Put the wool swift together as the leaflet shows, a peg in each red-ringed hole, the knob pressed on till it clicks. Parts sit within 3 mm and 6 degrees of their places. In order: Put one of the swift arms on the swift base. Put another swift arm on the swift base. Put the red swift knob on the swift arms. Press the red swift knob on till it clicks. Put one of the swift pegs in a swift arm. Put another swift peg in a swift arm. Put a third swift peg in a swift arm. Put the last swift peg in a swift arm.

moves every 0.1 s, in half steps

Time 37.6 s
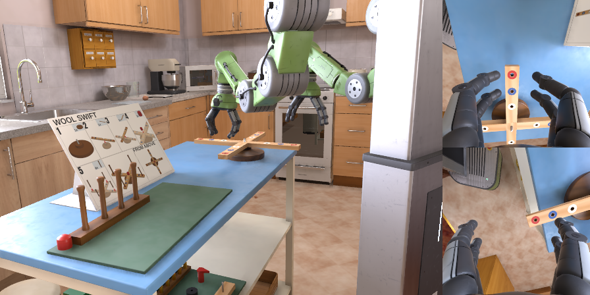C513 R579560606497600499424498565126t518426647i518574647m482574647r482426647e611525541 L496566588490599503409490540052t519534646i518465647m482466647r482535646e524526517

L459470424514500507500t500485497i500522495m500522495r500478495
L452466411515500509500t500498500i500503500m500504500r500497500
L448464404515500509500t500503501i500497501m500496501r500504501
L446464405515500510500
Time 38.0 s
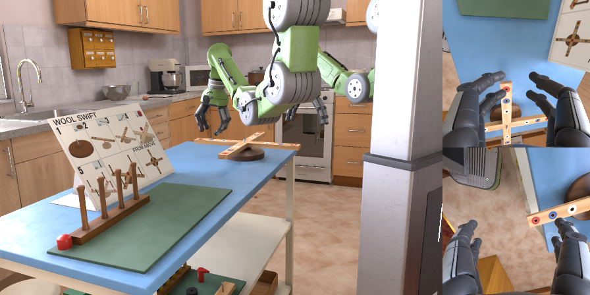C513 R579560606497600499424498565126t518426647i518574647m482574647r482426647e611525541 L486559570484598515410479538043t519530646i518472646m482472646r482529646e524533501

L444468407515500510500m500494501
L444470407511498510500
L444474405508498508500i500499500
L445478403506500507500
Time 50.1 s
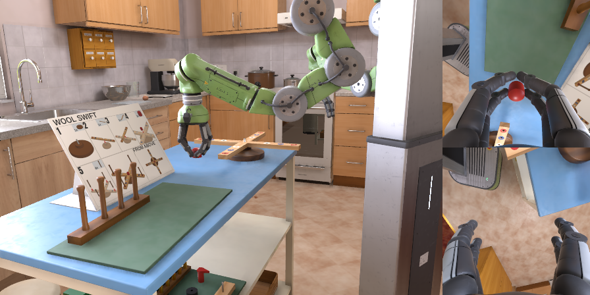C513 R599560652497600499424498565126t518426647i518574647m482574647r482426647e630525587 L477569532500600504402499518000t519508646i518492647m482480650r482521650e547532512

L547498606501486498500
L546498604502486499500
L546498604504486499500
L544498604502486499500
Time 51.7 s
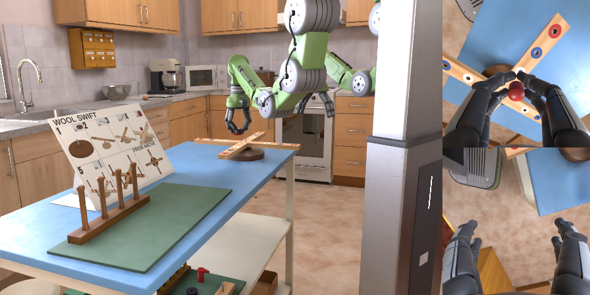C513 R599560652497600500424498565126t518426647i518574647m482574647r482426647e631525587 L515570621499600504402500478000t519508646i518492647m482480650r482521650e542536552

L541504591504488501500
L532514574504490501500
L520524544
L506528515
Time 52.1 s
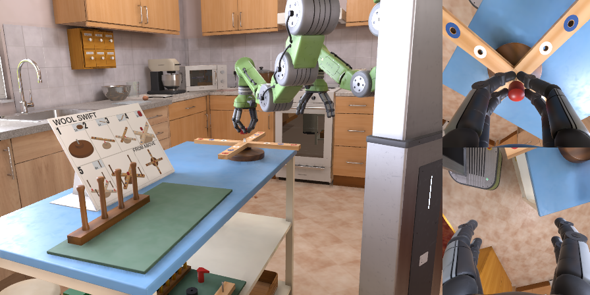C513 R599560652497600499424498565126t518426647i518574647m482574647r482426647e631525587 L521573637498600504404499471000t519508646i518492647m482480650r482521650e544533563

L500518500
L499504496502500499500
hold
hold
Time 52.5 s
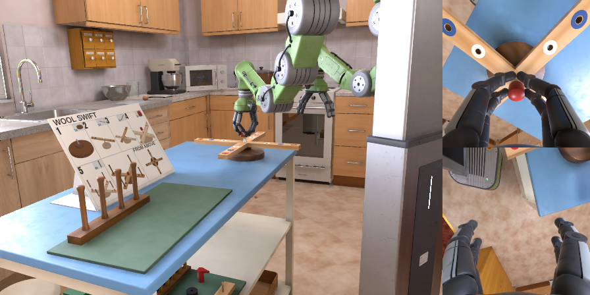C513 R599560652497600499424498565126t518426647i518574647m482574647r482426647e631525587 L521576637498600505404500471000t519508646i518492647m482480650r482521650e544533563

L499500498
hold
hold
L501500496
L503502495
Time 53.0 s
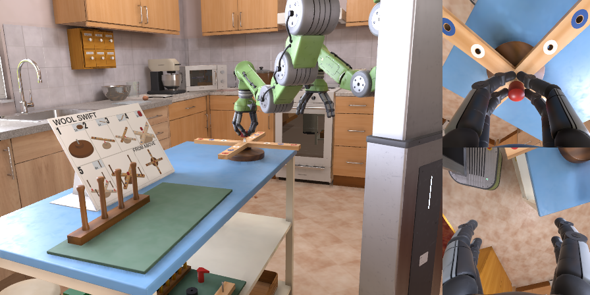C513 R599560652497600499424498565126t518426647i518574647m482574647r482426647e631525587 L521576637498600505404500471000t519508646i518492647m482480650r482521650e544534562

L503506495
L503508495
L501510498
L501510498
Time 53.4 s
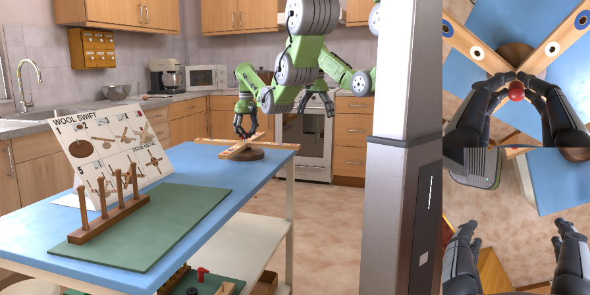C513 R599560652497600499424498565126t518426647i518574647m482574647r482426647e631525587 L522578637498600505404500471000t519508646i518492647m482480650r482521650e544534562

L499508498
L499508498
L499508498
L501508496
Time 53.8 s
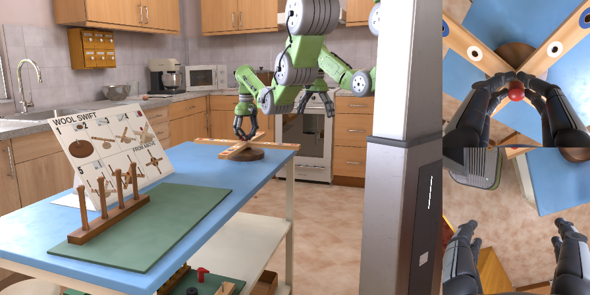C513 R599560652497600499424498565126t518426647i518574647m482574647r482426647e631525587 L522580637498600505404500471000t519508646i518492647m482480650r482521650e544535561

L499506496
L499504498
hold
hold
Lm500491500r500507500
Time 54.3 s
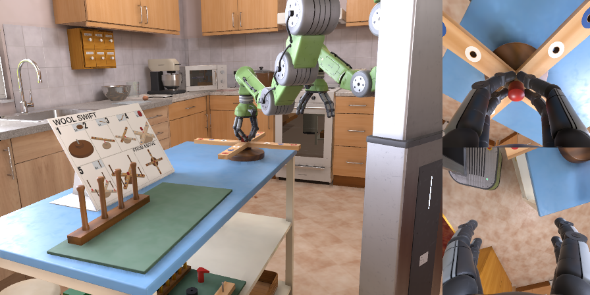C513 R599560652497600499424498565126t518426647i518574647m482574647r482426647e631525587 L522581637498600505404500471000t519508646i518492647m482479650r482521650e544535561

Lm500486500r500514500
Lr500514500
Lm500489499r500511499
Lm500498498r500501498
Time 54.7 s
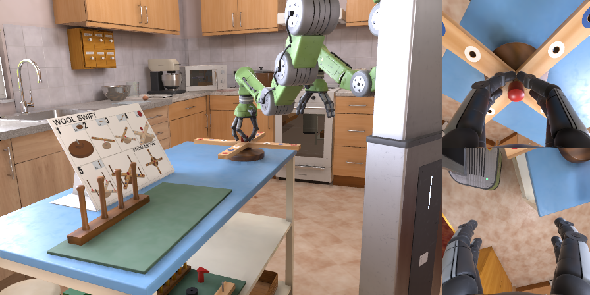C513 R599560652497600499424498565126t518426647i518574647m482574647r482426647e631525587 L522581637498600505404500471000t519508646i518492647m482466650r482534650e544535561

Lm500502497r500498497
Lr500497497
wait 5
L499498496m500500499
hold
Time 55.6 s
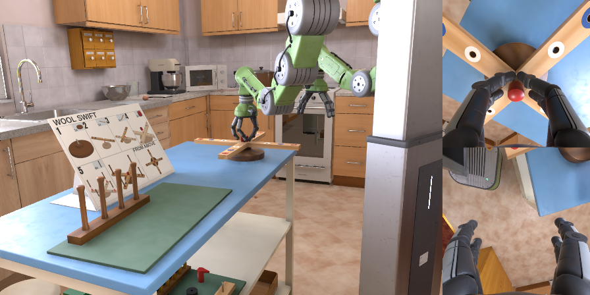C513 R599560652497600499424498565126t518426647i518574647m482574647r482426647e631525587 L522581637498600505404500471000t519508646i518492646m482469647r482531647e544535561

L499498496
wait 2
L499488498
L499476498
L499466502
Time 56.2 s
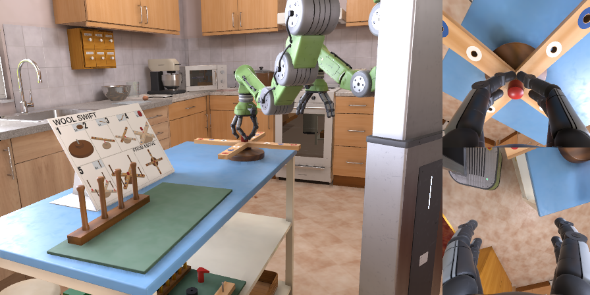C513 R599560652497600499424498565126t518426647i518574647m482574647r482426647e631525587 L522579637498600505404500471000t519508646i518492646m482469646r482531647e544535561

L496466509
L494476522
L490492534
L490498534
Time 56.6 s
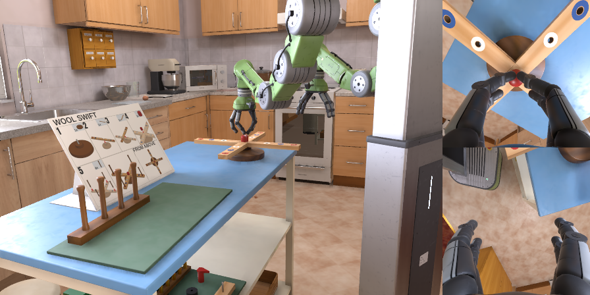C513 R599560652497600499424498565126t518426647i518574647m482574647r482426647e631525587 L520575642498600505404500471000t519508646i518492646m482469646r482531647e543530566

L492500525
L497498511
L501498502
hold
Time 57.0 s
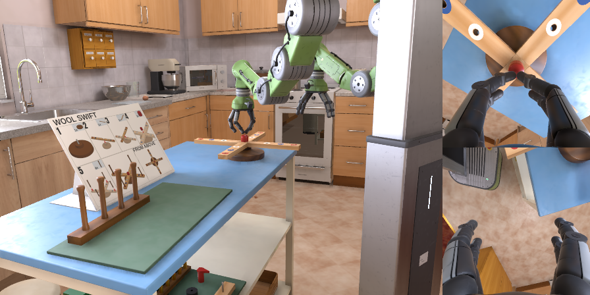C513 R599560652497600499424498565126t518426647i518574647m482574647r482426647e631525587 L519575646498600505404500471000t519508646i518492646m482469646r482531647e542527569

hold
hold
L499502498
L499504498
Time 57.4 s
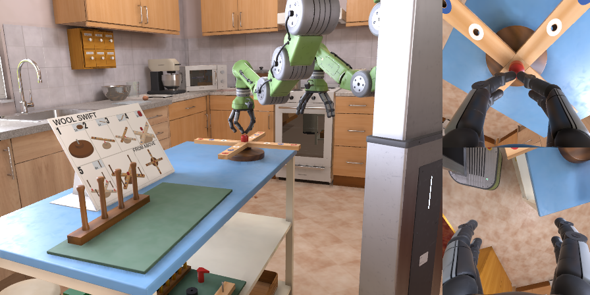C513 R599560652497600499424498565126t518426647i518574647m482574647r482426647e631525587 L519575646498600505404500471000t519508646i518492646m482469646r482531647e542527569

L499506496
L499508496
L499510496
L499514496i500500501
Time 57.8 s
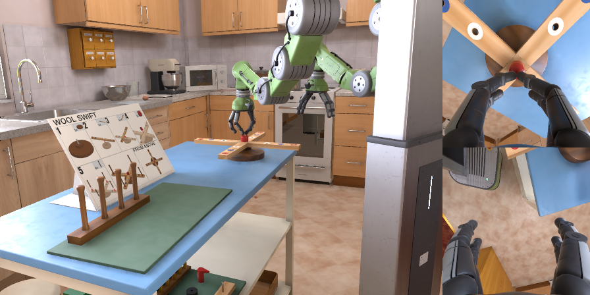C513 R599560652497600499424498565126t518426647i518574647m482574647r482426647e631525587 L519576646498600506404500471000t519508646i518492646m482469646r482531647e542527569

L499518496i500499502
L499522496t500500501i500499503
L499526496
L497530497
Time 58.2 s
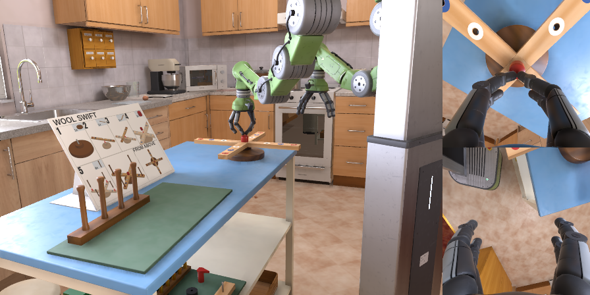C513 R599559652497600500424498565126t518426647i518574647m482574647r482426647e630525587 L520576646498600506404500471000t519508647i518493646m482469646r482531647e542527570

L497534497t499499501i500497503
L498502501i500496504
L498502499
Lt500500499i500498499
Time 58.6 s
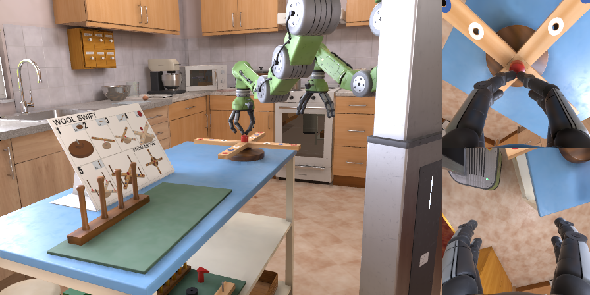C513 R599560652497600499424498565126t518426647i518574647m482574647r482426647e630525587 L519576646499600505404500471001t518508648i518491649m482469646r482531647e542526570

Li500499497
Lt501500498i500498498
Lt501501498i500502497
L500496494t501500499
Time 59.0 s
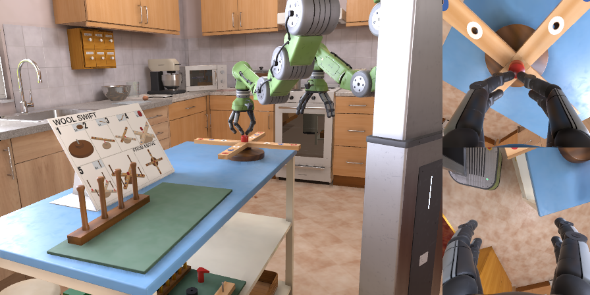C513 R599560652497600499424498565126t518426647i518574647m482574647r482426647e631525587 L519576646498600505404500471003t519508646i518489646m482469646r482531647e542527570

L500484494t500500501i500501500
L498464492502498501500t499504501i500495501m500498500r500502500
L492438484504496501500t499515501i500485502m500492500r500507500
L482430463507492504500i500487501m500494500r500506500
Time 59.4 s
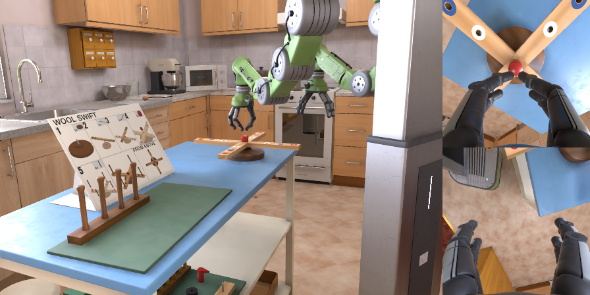C513 R599560652497600499424498565126t518426647i518574647m482574647r482426647e631525587 L519569645498600507405500470011t518513646i518486646m482467646r482533647e542527568

L466452433512484507500m500497500r500503500
L453482407517476510500i500496500m500501500r500498500
L446496396520474511500m500503500r500496500
L445498395519474509500m500505500r500495500
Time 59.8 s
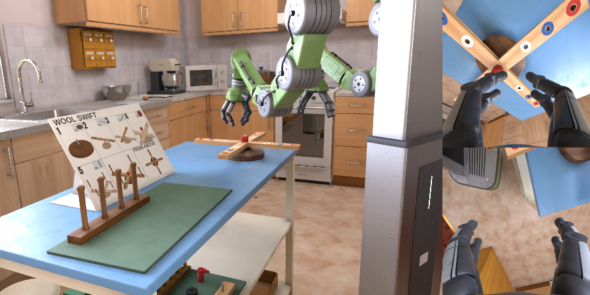C513 R599560652497600499424498565126t518426647i518574647m482574647r482426647e631525587 L510563628489598519410498456030t518523647i518477647m482464646r482535647e542538553

L444500397517474508500m500505500r500495500
L444500399515472509500m500505500r500495500
L447500400512474507500m500505500r500495500
L446500398510474506500m500505500r500495500
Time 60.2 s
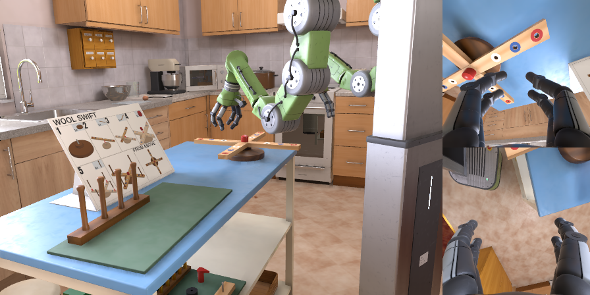C513 R599560652497600499424498565126t518426647i518574647m482574647r482426647e630525587 L498562607479594528420500440031t518523647i518476647m482470646r482529647e544547535

L444500397507474504500m500505500r500495500
L444500399505472503500m500505500r500496500
L444500399501472502500
L447498400499472502500
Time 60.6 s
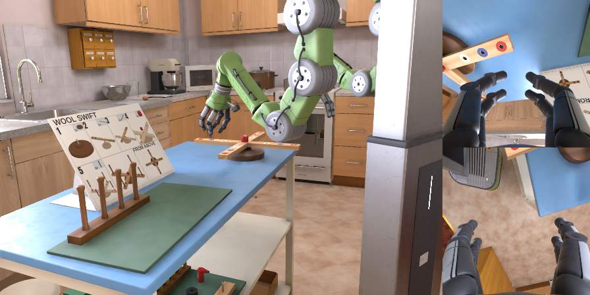C513 R599560652497600499424498565126t518426647i518574647m482574647r482426647e630525587 L486562586472592527433502426031t518523647i518476647m482475646r482524647e546550524

L447498400497472503500
L445498401497472503500
L444500399499472502500
L444498399499472504500
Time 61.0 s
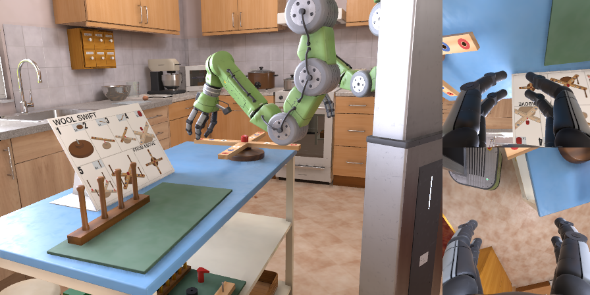C513 R599560652497600499424498565126t518426647i518574647m482574647r482426647e630525587 L474562566466592521449501414031t518523647i518476647m482476646r482524647e546551518

L446498398499472504500
L447498400499472502500
L444498399499472502500
L445498401499474504500
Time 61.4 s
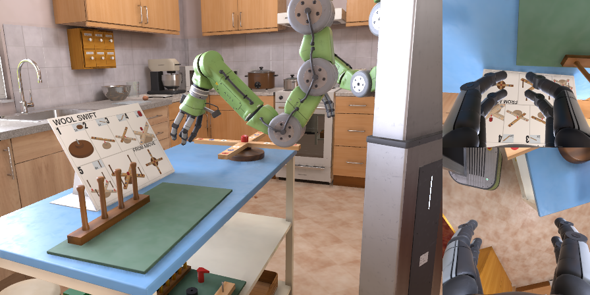C513 R599560652497600499424498565126t518426647i518574647m482574647r482426647e630525587 L463561544461591514466500406031t518523647i518476647m482476646r482524647e544551514

L447498400499474504500
L446498398499472504500
L444498399499472504500
L445498401499472504500
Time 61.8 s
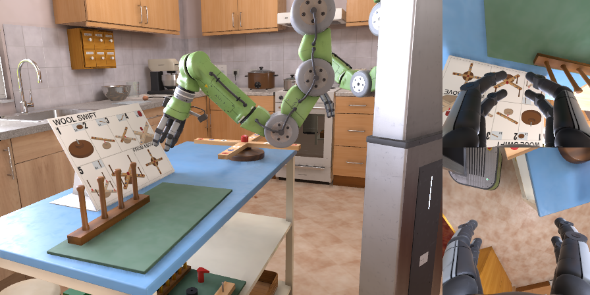C513 R599560652497600499424498565126t518426647i518574647m482574647r482426647e630525587 L451561523457590507485500401031t518523647i518476647m482476646r482524647e539551511

L447496400501472504500
L450496406501474504500
L458498420499478504500
L468498440499484504500
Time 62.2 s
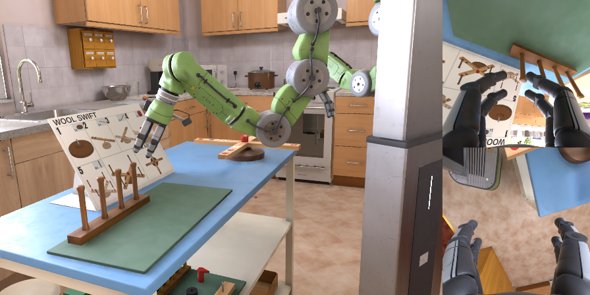C513 R598560652497600499424498565126t518426647i518574647m482574647r482426647e630525587 L440561504455589500503501400031t518523647i518476647m482476646r482524647e532549507

L483498467
hold
hold
hold
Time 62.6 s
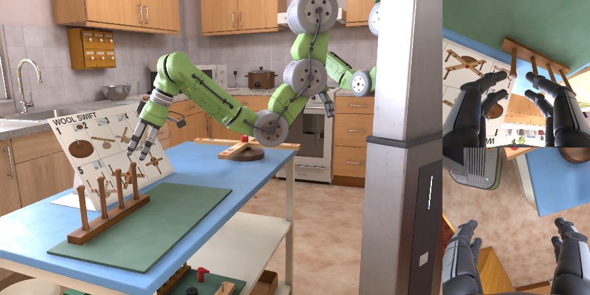C513 R599560652497600499424498565126t518426647i518574647m482574647r482426647e630525587 L438561500454589498506501400031t518523647i518476647m482476646r482524647e530548506

hold
hold
L504498499
L504498501
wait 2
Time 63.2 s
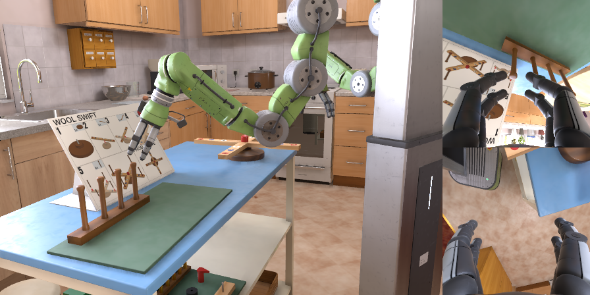C513 R599560652497600499424498565126t518426647i518574647m482574647r482426647e630525587 L438561500454589498506501400031t518523647i518476647m482476646r482524647e531549506

L489510505
L478522510
L473536509
L474544503
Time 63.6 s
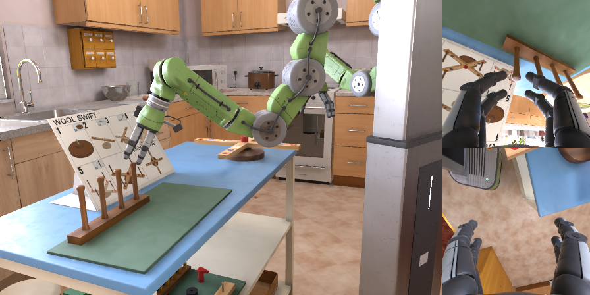C513 R599560652497600499424498565126t518426647i518574647m482574647r482426647e630525587 L434565502454589498506500400031t518523647i518476647m482476646r482524647e529549507

L479542499
L485530498
L491520498
L495514497
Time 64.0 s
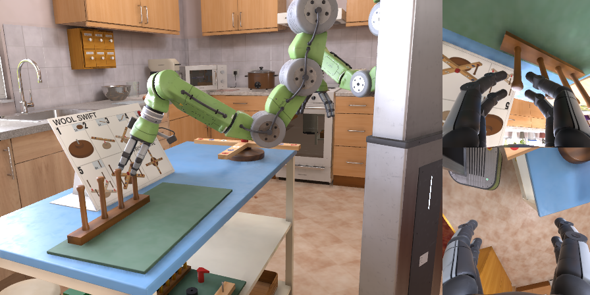C513 R598560652497600499424498565126t518426647i518574647m482574647r482426647e630525587 L430573502454589498506501400031t518523647i518476647m482476646r482524647e529549507

L499506498
hold
L502498499
hold
L502498499t500497500i500503500m500502500r500497500
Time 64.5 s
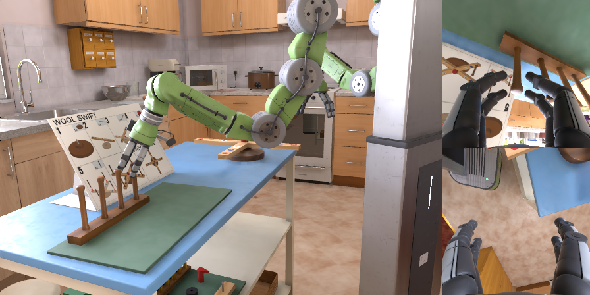C513 R599560652497600499424498565126t518426647i518574647m482574647r482426647e630525587 L429574502454589498506501400031t518523647i518476647m482476646r482524647e529549507

Lt500495500i500505500m500505500r500495500
Li500505500r500495500
Lt500495500i500505500m500504500r500495500
Lt500495500i500506500m500505500r500495500
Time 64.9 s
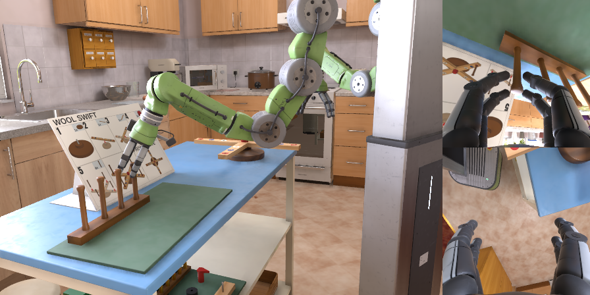C513 R599560652497600499424498565126t518426647i518574647m482574647r482426647e630525587 L429574502454589498506501400019t518517647i518482647m482481646r482518647e529549507

Lt500495500r500495500
Lt500495500i500506500m500504500r500495500
Lt500495500i500506500m500505500r500495500
Lt501500500i500501500r500495500
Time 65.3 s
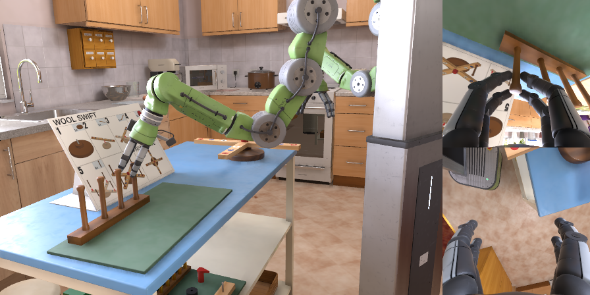C513 R599560652497600499424498565126t518426647i518574647m482574647r482426647e630525587 L429574502454589498506501400011t518513647i518486648m482486646r482513647e529549507

Lm500505500r500495500
Lm500505500r500495500
Lm500505500r500494500
Lm500505500r500495500
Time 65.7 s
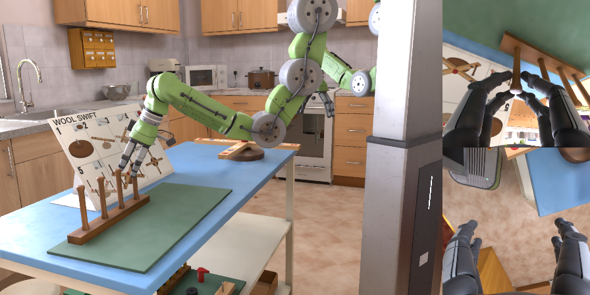C513 R599560652497600499424498565126t518426647i518574647m482574647r482426647e630525587 L429574502454589498506501400012t519514647i518486647m482491647r482507647e529549507

Lm500505500
Lt500496499i500506498m500504498r500495498
Lt500491496i500514494m500511494r500488493
Lt500486494i500521491m500517490r500481489
Lt500486493i500521490m500518490r500481489
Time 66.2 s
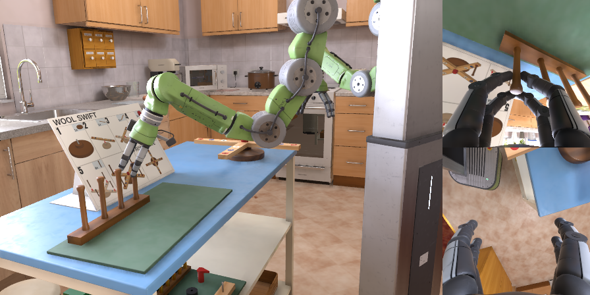C513 R599560652497600499424498565126t518426647i518574647m482574647r482426647e630525587 L429574502454589498506501400009t519513646i518488646m482493646r482504646e529549507

L502496499
L502488499
L502478499t499487494
L502466499
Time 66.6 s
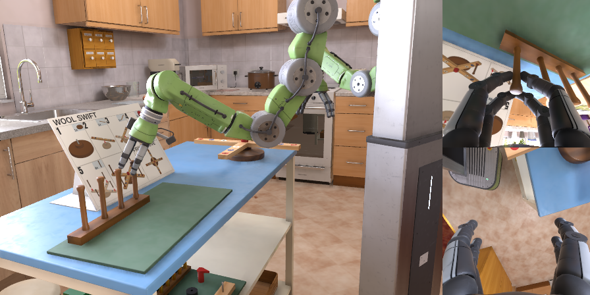C513 R598560652497600499424498565126t518426647i518574647m482574647r482426647e630525587 L429572502453588498506501400008t519512646i518488646m482494646r482504646e528549507

L505456505
L510454530500504500500
L516458560499508498500
L523472585499512498500
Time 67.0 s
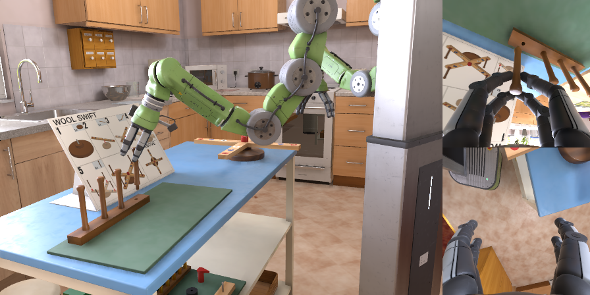C513 R598559652497600500424498565126t518426647i518574647m482574647r482426647e630525587 L431563508454589499503500400008t518512646i518488646m482494646r482504646e526547509

L526484599499512498500
L528490604499514498500
L528492606499514498500
L528492604499514498500
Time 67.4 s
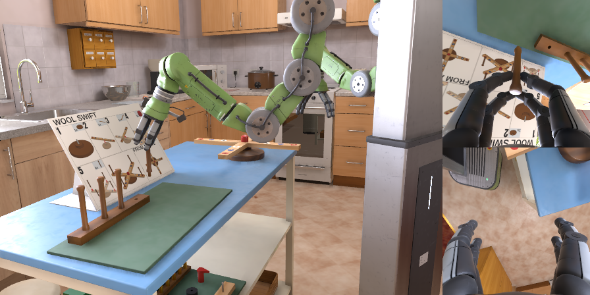C513 R599560652497600499424498565126t518426647i518574647m482574647r482426647e630525587 L436561530455589502494499400008t518512646i518488646m482494646r482504646e528547515

L528492604501516498500
L528492604501516498500
L528492604501514498500
L528490604502514499500
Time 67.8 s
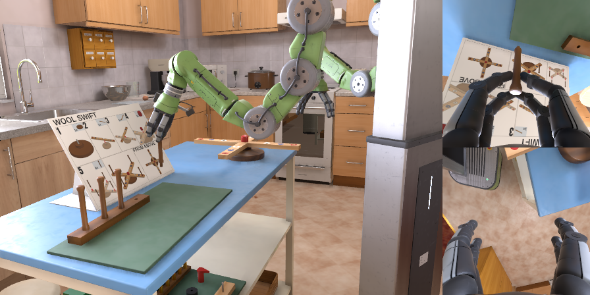C513 R599560652497600500424498565126t518426647i518574647m482574647r482426647e630525587 L442559553457590507483499401008t518512646i518488646m482494646r482504646e528546523

L528492604502516499500
L528492604500516500500t501487494i499520491
L528492604502516499500i499520491
L528490604502514499500i499520491
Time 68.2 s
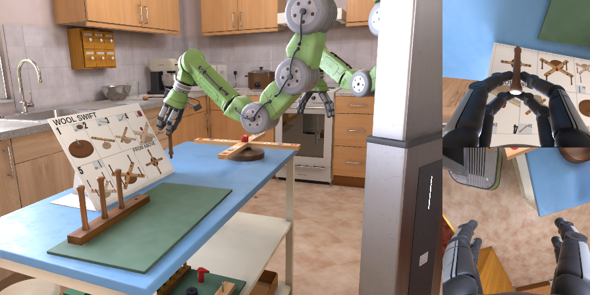C513 R599560652497600499424498565126t518426647i518574647m482574647r482426647e630525587 L447558575458590511472499404008t519512646i518488646m482494646r482504646e527544531

L528490604502514499500i499520491
L528490604502516499500i499520491
L528492604502516499500i499520491
L528492604502516499500i499520491
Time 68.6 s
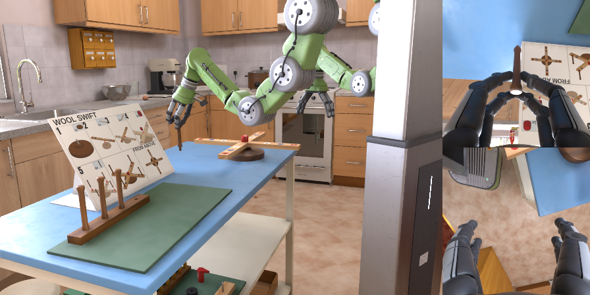C513 R599560652497600499424498565126t518426647i518574647m482574647r482426647e631525587 L453557598460590516463500407008t519512646i518488646m482494646r482504646e526539542

L525490603502514501500i499520491
L525490603502514501500i499520491
L527492602502516501500i499520491
L527492602502516501500i499520491
